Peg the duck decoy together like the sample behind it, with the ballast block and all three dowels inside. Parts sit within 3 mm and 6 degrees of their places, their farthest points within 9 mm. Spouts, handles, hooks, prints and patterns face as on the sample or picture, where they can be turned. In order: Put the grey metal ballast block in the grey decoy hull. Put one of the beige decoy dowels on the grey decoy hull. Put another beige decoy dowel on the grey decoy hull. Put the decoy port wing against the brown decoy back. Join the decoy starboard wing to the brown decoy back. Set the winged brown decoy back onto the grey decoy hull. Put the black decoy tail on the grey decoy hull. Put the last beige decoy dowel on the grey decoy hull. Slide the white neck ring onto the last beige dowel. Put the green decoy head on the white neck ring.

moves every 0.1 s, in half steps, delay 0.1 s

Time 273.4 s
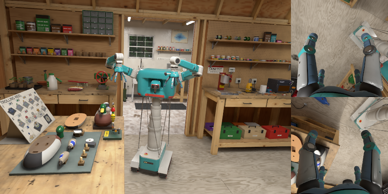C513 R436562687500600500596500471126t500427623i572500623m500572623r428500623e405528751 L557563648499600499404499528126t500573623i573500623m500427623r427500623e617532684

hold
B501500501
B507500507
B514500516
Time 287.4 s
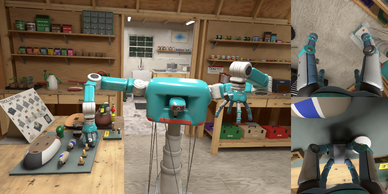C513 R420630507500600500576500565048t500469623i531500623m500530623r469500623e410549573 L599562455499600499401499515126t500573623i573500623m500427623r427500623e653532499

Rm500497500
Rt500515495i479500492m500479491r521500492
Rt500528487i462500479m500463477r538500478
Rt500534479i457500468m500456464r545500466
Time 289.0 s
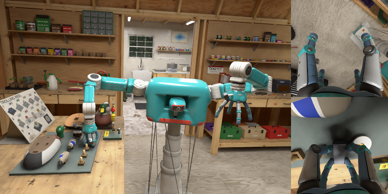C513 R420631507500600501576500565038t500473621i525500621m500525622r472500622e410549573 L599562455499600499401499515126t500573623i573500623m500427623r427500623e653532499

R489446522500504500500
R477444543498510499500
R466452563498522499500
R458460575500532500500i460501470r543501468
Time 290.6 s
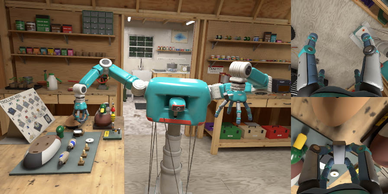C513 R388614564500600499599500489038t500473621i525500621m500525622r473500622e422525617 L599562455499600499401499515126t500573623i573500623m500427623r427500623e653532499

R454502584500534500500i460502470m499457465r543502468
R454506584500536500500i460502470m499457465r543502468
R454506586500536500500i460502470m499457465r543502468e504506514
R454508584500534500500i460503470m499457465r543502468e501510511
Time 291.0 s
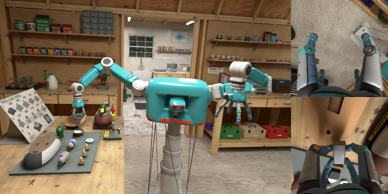C513 R376616584501600499592499460038t500473621i525500621m500525622r473500622e425523622 L599562455499600499401499515126t500573623i573500623m500427623r427500623e653532499

R455508582500534500500i460503470m499457465r543502468e496512505
R457510579500532500500t500529483i460503470m499457465r543503468e490514499
R466510563500522500500i460503470m499457465r543503468e490514497
R475508542i460503470m499457465r543503467e490514497
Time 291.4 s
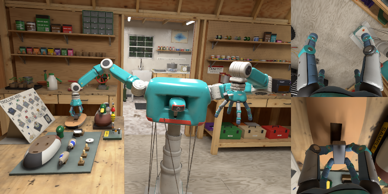C513 R366619602501600498580498440038t500473621i525500621m500525622r473500622e423526622 L599562455499600499401499515126t500573623i573500623m500427623r427500623e653532499

R486504523502502501500i460503470m499457465r543503467
R495498509i460503470m499457465r543503467 L502498501
Ri460503470m499457465r543503467
Ri460503470m499457465r544503467
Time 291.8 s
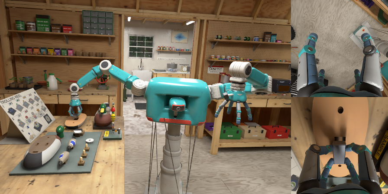C513 R364621606501600499579499438038t500473621i525500621m500525622r473500622e422528622 L599562455499600499401499515126t500573623i573500623m500427623r427500623e653532499

Ri460503470m499457465r544503467
Ri460503470m499457465r544503467
Ri460503470m499457465r544503467
Ri460503470m499457465r544503467
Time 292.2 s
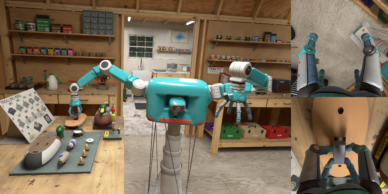C513 R364621606500600499579499438038t500473621i525500621m500525622r473500622e422528622 L599562455499600499401499515126t500573623i573500623m500427623r427500623e653532499

Ri460503470m499457465r544503467
Ri460503470m499457465r544503467
Ri460503470m498457465r544503467
Ri460503470m498457465r544503467
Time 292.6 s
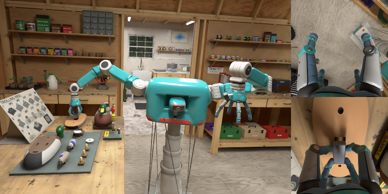C513 R364621606500600499579499438038t500473621i525500621m500525622r473500622e422528622 L599562455499600499401499515126t500573623i573500623m500427623r427500623e653532499

R502496501i460503470m498457465r544503466
Ri460503470m498457465r544503466
R500496500i460503471m498457466r544503467
Ri460503471m498458466r544503467
Ri460503470m498457465r544503466
Rt500528484i460503471m498457465r544503467
R502500504i460504471m498457465r544503467
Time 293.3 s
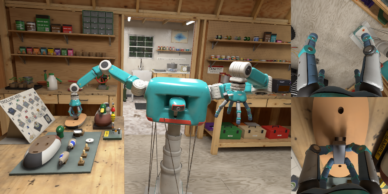C513 R364621606500600499579499438038t500473621i525500621m500525622r473500622e422528621 L599562455499600499401499515126t500573623i573500623m500427623r427500623e653532499

R504508508i460504471m498457466r544503467
R504514508501502498500i460504471m498457465r544503467
R503514503i460504471m498457465r544503467
R502512501500500500500i460504471m498457465r544503466
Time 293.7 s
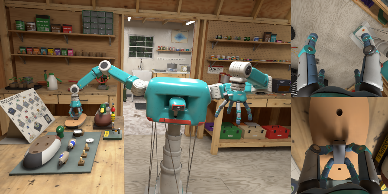C513 R364624607501600500578499437038t500473621i525500621m500525622r473500622e422528621 L599562455499600499401499515126t500573623i573500623m500427623r427500623e653532499

R502510501i460504471m498457465r544503466
R502506501i460504471m498457465r544504466
Ri460504470m498457465r544504466
R500496500i460504470m498457465r544504466
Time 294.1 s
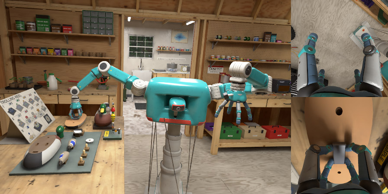C513 R364627607501600499578499438038t500473621i525500621m500525622r473500622e421530620 L599562455499600499401499515126t500573623i573500623m500427623r427500623e653532499

Ri460504470m498457465r544504466
Ri460504471m498457465r544504466
R502498501t500515494i477502489m499474487r526502488
Rt500499500i499500500m500499500r501500500
Rt500498500i501500500m500501500r499500500
Rt500498500i502500500m500503500r497500500
Rt500497500i503500500m500503500r497500500
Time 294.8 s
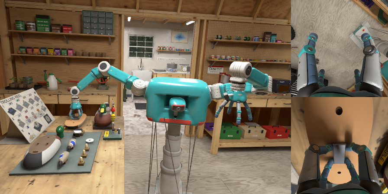C513 R364627607501600499578499438042t500471622i527500622m500527623r471500622e420530619 L599562455499600499401499515126t500573623i573500623m500427623r427500623e653532499

Rt500495500i506500500m500508500r495500500
Rt500495501i507500501r495500501
Rt500496501i506500501m500506500r496500501
Rt500497501i504500501r497500501
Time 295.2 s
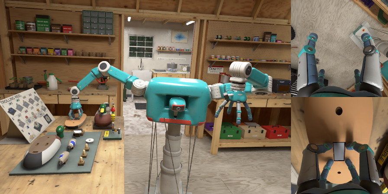C513 R364627607501600499578499438052t500467622i532500622m500533623r467500622e420530619 L599562455499600499401499515126t500573623i573500623m500427623r427500623e653532499

Rt500497501m500502500r497500500
Rt500497501i502500500r497500500
Ri502500500r497500500
Rt500497501r499500500
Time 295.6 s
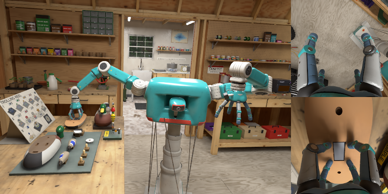C513 R364627607501600500578499438058t500465623i535500623m500536623r464500623e420530620 L599562455499600499401499515126t500573623i573500623m500427623r427500623e653532499

hold
Rr501500500
R501496498
R505486491
